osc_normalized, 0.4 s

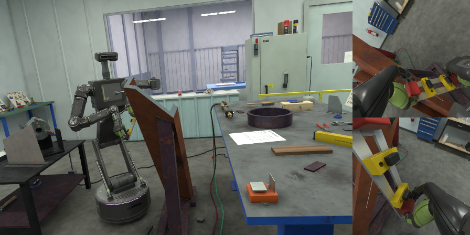R 428 -54 872, 6 40 -91, 79 -58 -20, 34, tips 15 21 124, 23 70 125, 6 70 125, -10 43 56, -22 42 51. L 512 -3 1049, -1 35 -94, -78 59 22, 34, tips 14 -22 124, 23 -71 125, 6 -72 125, -10 -43 56, -22 -42 51. Base. Camera 2089 -696 1382, -81 54 -22, 57 82 -9

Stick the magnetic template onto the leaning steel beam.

[-0.141, 0.198, -0.440, 0.301, 0.050, -0.314, 0.60, -0.006, -0.001, 0.005, 0.000, 0.000, 0.000, 0.002, 0.004, 0.009, 0.000, 0.000, 0.000, 0.000, 0.000, 0.000, -0.075, -0.134, -0.433, 0.300, 0.045, -0.316, 0.59, 0.000, 0.000, 0.000, 0.000, 0.000, 0.000, 0.000, 0.000, 0.000, 0.000, 0.000, 0.000, 0.000, 0.000, 0.000, 0.000, 0.000, 0.000]
